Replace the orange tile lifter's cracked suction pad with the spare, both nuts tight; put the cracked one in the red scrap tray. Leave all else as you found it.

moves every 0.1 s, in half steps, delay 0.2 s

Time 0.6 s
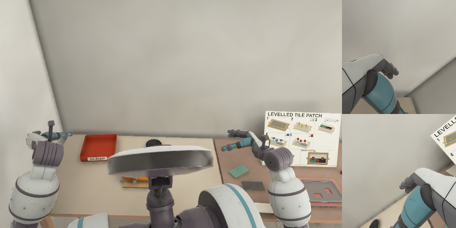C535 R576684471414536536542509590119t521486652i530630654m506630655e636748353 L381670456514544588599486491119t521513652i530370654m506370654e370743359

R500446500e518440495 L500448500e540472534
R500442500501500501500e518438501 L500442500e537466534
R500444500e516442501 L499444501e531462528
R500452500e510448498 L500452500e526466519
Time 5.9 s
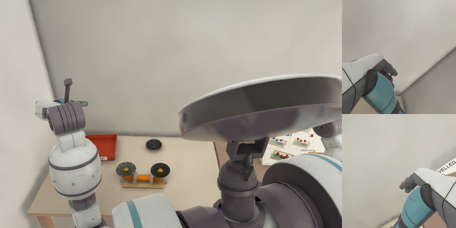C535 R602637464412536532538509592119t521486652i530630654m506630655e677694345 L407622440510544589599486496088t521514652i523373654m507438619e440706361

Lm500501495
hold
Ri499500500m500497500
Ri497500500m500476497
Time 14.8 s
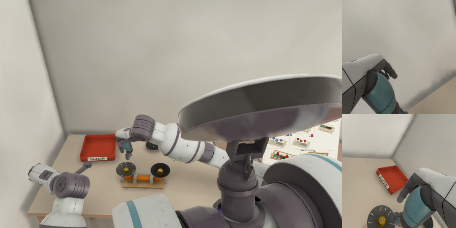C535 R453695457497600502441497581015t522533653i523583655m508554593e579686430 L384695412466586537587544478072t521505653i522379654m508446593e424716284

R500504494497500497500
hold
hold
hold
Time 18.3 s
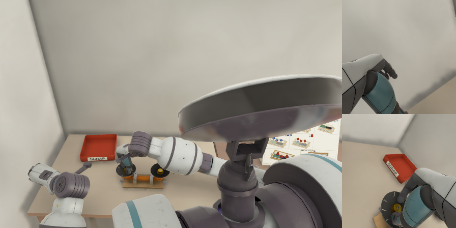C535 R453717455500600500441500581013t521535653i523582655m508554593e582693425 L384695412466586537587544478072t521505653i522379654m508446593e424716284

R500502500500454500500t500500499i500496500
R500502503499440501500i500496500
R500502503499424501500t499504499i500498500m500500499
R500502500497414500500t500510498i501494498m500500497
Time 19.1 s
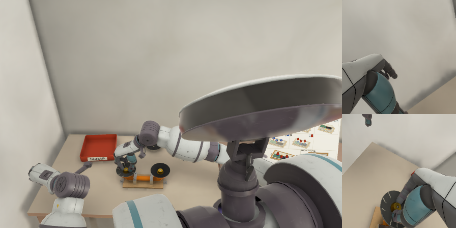C535 R453717455500600501400500508005t521540653i523578655m509554590e590679435 L384695412466586537587544477072t521505653i522379654m508446593e424716284

R500500500497446500500m500500496
R500500500497460500500m500500496
R500500500499476499500
Rm500500496
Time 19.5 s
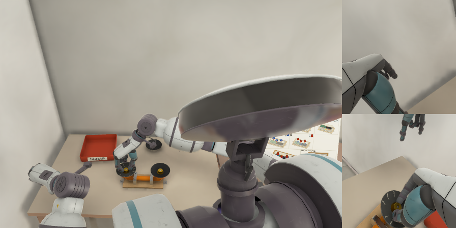C535 R453717455499600501407499464005t521540653i523578655m509554585e584674438 L384695412466586537587544478072t521505653i522379654m508446593e424716284

hold
hold
R499498499t501508498i501491498m500501499
R494496497501500496500t500502499i500497499m500500501
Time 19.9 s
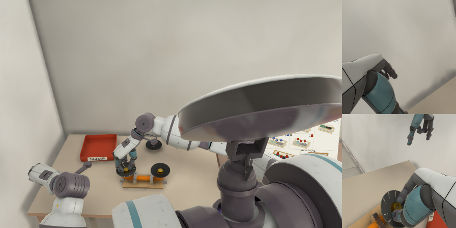C535 R453717455500600500410500457005t521540653i523578655m509554581e583673438 L384695412466586537587544478072t521505653i522379654m508446593e424716284

R494494497505500488500t500499500i500501500
R491492498509500481500
R491490498513500474500i500501500
R494492497514500470500t500499500i500501500
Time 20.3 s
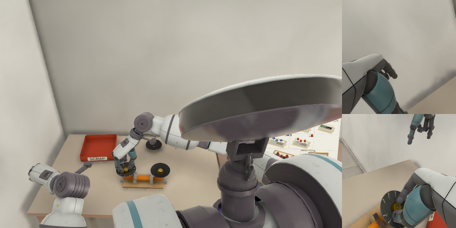C535 R452717455505600503410506457008t521538653i523579655m509554581e579670440 L384695412466586537587544477072t521505653i522379654m508446593e424716284

R499494499514500470500t500496500i499504500m500500502
R504494501513500474500t500495500m500498504
R518496492508500483500m500498505e491474510
R530498485m500499504
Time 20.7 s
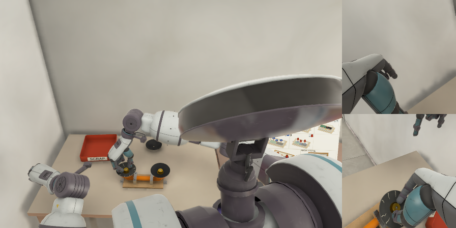C535 R452715455525596512413528459011t521536653i523582655m509554583e570663442 L384695412466586537587544478072t521505653i522379654m508446593e424716284

R541500494501500499500i500498500
R542500511i501495499m500501502
R530502533i501493499
R513504548i500490498m500501501
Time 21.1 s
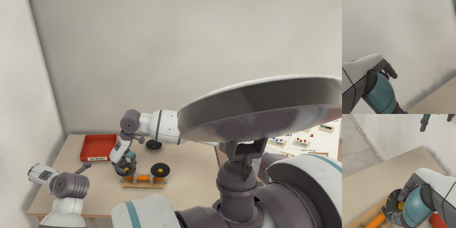C535 R458714453530594515415533459016t521534653i522589656m509553587e575661443 L384695412466586537587544478072t521505653i522379654m508446593e424716284

R488502549i498494499
R467502535
R459500509i499502501m500500502
R463498487
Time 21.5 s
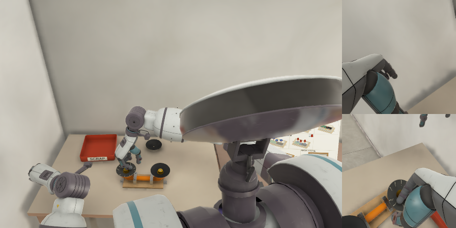C535 R460715461530594514415533459012t521534653i523578654m509554588e573660444 L385695412466586537587544477072t521505653i522379654m508446593e424716284

R476498470i499503500m500501502
R493500461i499504500
R514502458
R531504466e534506504
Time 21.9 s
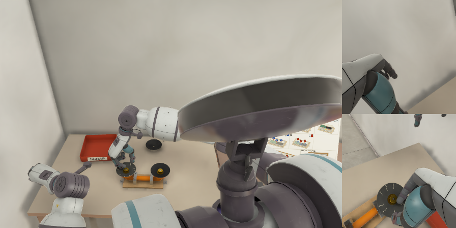C535 R453714458530594515415534460013t521534653i523581654m509554591e568660443 L384695412466586537587544478072t521505653i522379654m508446593e424716284

R542504490
R542504511i500498500
R530504533i500496500
R515506549500502497500i500493499
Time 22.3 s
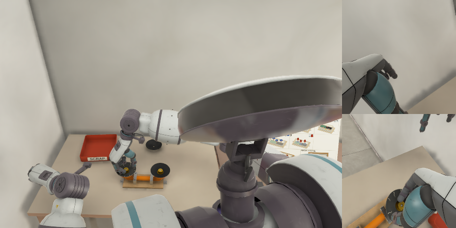C535 R458714453530594515415533459017t521534653i522588655m509555591e575661443 L384695412466586537587544478072t521505653i522379654m508446593e424716284

R491504551i498495499
R469502542i498500500
R459504512i499501500
R463500490
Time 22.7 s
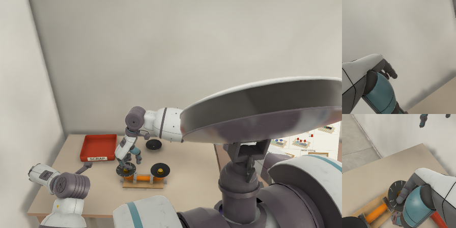C535 R460714460530594514415534459013t521534653i523579654m509555591e572660444 L385694412466586537587544477072t521505653i522379654m508446593e424716284

R476498470i499503501
R494500459
R514502458i499503501
R533504468i499501500e537506504
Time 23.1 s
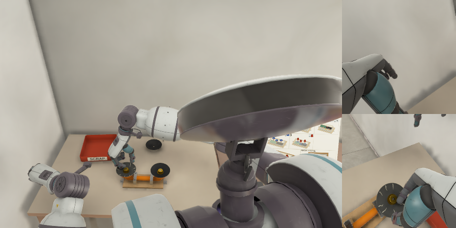C535 R453714458531594515415534460014t521534653i523581655m509555591e568660443 L384695412466586537587544478072t521505653i522379654m508446593e424716284

R542504490e544500505
R543502512i500497499
R530502533i500494499
R515504549i500491498
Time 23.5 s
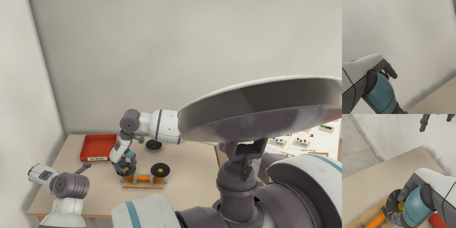C535 R458714453530594515415534460017t521534653i522588656m509555591e575661443 L384695412466586537587544478072t521505653i522379654m508446593e424716284

R491502551i498493498
R469500545
R459504512i499501500m500500501
R463500490i499503501
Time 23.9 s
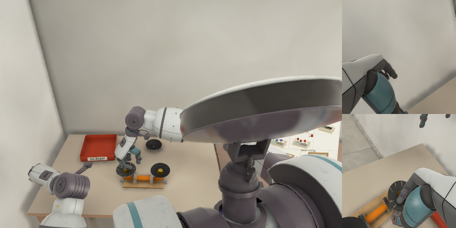C535 R460714460530594514415534459013t521534653i523579654m509555591e572660444 L385694412466586537587544477072t521505653i522379654m508446593e424716284

R477498468i499503501
R491498462
R500502470i499502501
hold
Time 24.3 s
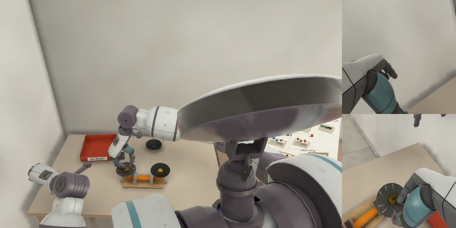C535 R453713458531594515415534460014t521534653i523582655m509555592e567660443 L384695412466586537587544478072t521505653i522379654m508446593e424716284

hold
hold
R517502491i500498499
R530502482i500497499
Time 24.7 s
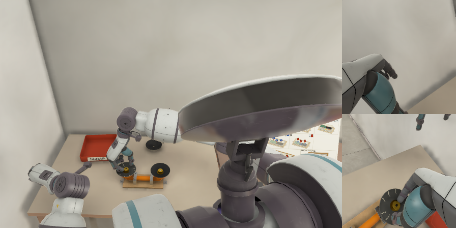C535 R453714455531594515415534460015t521534653i522585656m509555592e568661443 L384695412466586537587544478072t521505653i522379654m508446593e424716284

R541502491e541500505
R542500511i501494499
R531502531i501493498
R513504548i500490498
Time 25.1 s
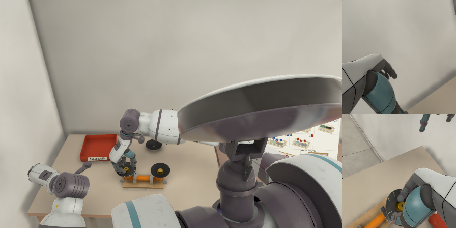C535 R458714453530594515415534460017t521534653i522588656m509555592e575661443 L384695412466586537587544478072t521505653i522379654m508446593e424716284

R489502550
R469502537
R459500509i499502501
R463496487i499504501
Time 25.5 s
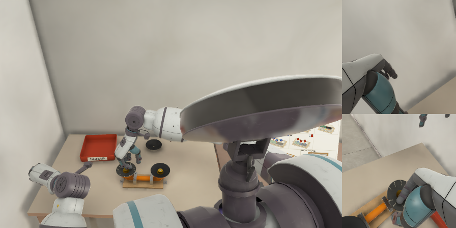C535 R460714461531594514415534460012t521534653i524578654m509555592e572660444 L385695412466586537587544477072t521505653i522379654m508446593e424716284

R476498470i499504501m500500501
R493500461i499505501
R514504458
R533506468i499503500
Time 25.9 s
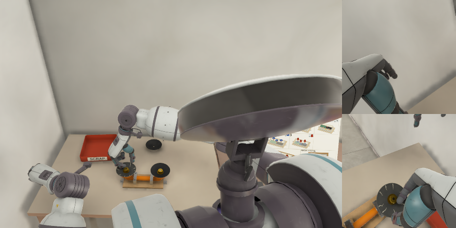C535 R453713458531594515415534460013t521534653i523581654m509555592e568660443 L384695412466586537587544478072t521505653i522379654m508446593e424716284

R542504490e543502507
R543500510i500497499
R531502531i501494499
R516504547i500491499
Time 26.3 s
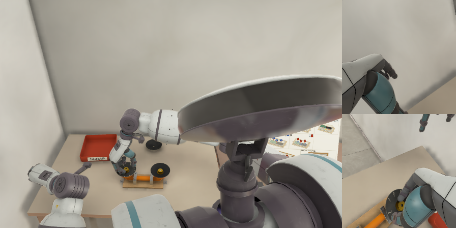C535 R458713453530594515415533460018t521534653i522590655m509555593e575661444 L384695412466586537587544478072t521505653i522379654m508446593e424716284

R491502551i499492499
R469502542
R459504512i499500500
R464500489
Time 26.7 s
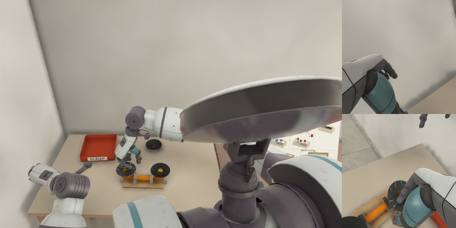C535 R460713461530594514415533459013t521534653i523579654m509555593e572660444 L385694412466586537587544477072t521505653i522379654m508446593e424716284

R477496468i499503500
R493498461i499503501
R514502461
R533502470i500499500
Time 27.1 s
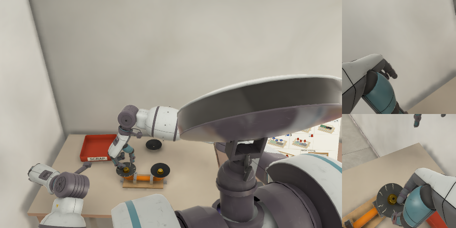C535 R453713458531594514415534460015t521534653i523583655m509555593e568660443 L384695412466586537587544478072t521505653i522379654m508446593e424716284

R541500491e543500507
R542502511i500496499e540494507
R530502533
R512502546i499496499
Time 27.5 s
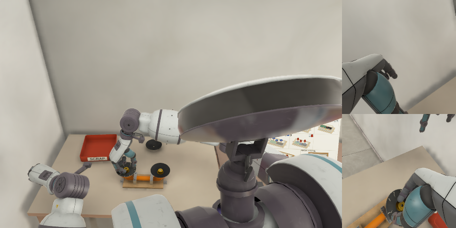C535 R458713453530594515415534460016t521534653i523586655m509555593e575661444 L384695412466586537587544478072t521505653i522379654m508446593e424716284

R488500546i499500500
R469500531i499502500
R461500510
R464500489i499503500
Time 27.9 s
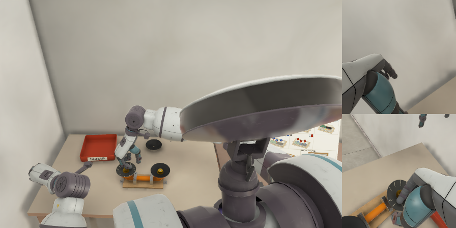C535 R459713461531594514415534460013t521534653i523579654m509555593e572659444 L385695412466586537587544477072t521505653i522379654m508446593e424716284

R476500470i499503501
R494500462i499503501
R514500461
R533502470
